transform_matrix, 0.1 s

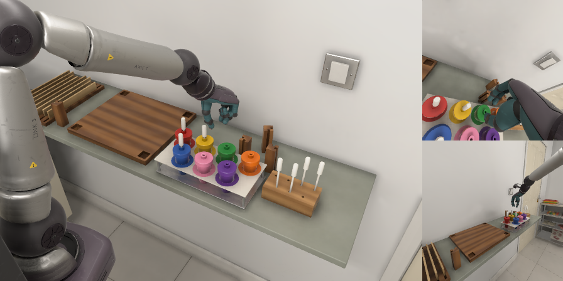R 490 -256 181, 1 0 -100, 80 -60 1, 26, tips 15 27 124, 23 67 126, 7 67 125, -10 40 66, -21 39 59. Base. Camera -289 -422 762, 76 18 -63, 23 -97 -1
matrix: 0.603 0.798 0.013 0.490 0.798 -0.603 0.002 -0.256 0.009 0.009 -1.000 0.181; gripper: 0.026; thumb: 0.015 0.027 0.124; index: 0.023 0.067 0.126; middle: 0.007 0.067 0.125; ring: -0.010 0.040 0.066; little: -0.021 0.039 0.059
base: 0.000 0.000 0.000

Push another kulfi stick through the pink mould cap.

matrix: 0.670 0.742 0.004 0.464 0.742 -0.670 -0.001 -0.321 0.002 0.004 -1.000 0.181; thumb: 0.015 0.026 0.124; middle: 0.007 0.068 0.126; little: -0.022 0.039 0.059
